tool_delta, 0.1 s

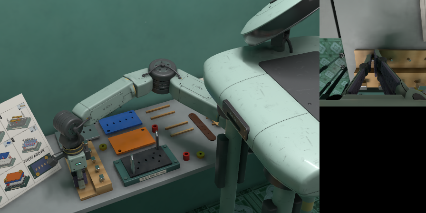R -309 961 971, 0 100 0, -40 0 92, 6. Base. Camera 1774, -3 57 82, 100 5 0

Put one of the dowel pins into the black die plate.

R500500495500500500494 B500500500
